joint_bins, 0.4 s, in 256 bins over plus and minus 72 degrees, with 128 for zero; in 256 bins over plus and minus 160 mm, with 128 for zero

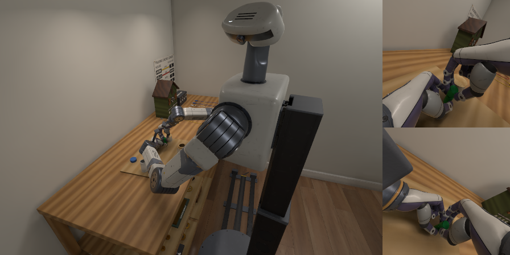R joints 34 33 -50 102 17 -78 54, 571 -158 66, 0 0 -100, 100 -8 0, 14, tips 15 32 124, 24 61 125, 5 62 125, -10 43 56, -22 42 51. L joints 35 2 -47 58 77 -35 7, 575 -155 29, -28 -77 -57, -94 34 0, 7, tips 15 -31 124, 16 -61 125, 7 -45 63, -10 -43 56, -22 -42 51. Torso joints 813. Base. Camera -70 616 711, 43 -75 -50, -87 -49 -1

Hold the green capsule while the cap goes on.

132 139 125 126 156 153 89 79 128 118 129 128 137 129 128 137 129 128 127 129 128 127 130 128 128 128 128 128 128 128 0 128 128 128 128 128 128 128 128 128 128 128 128 128 128 128 128 128 128 128
